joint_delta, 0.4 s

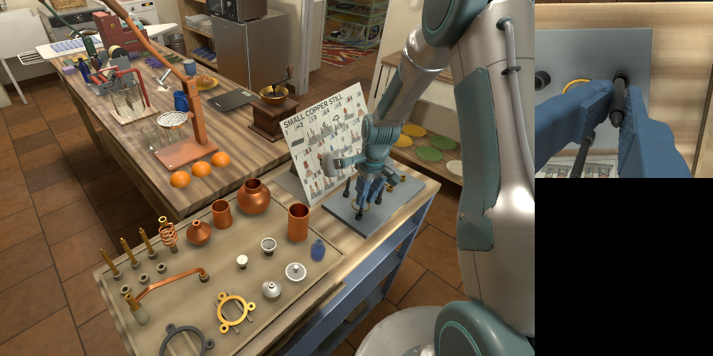R joints 50 45 107 0 29 -25, 372 -405 99, -1 0 -100, 42 91 0, 11. Torso joints 312. Base. Camera 148 234 738, 52 -55 -66, -74 -67 -3

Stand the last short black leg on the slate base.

R498500502500498502489 B500500500
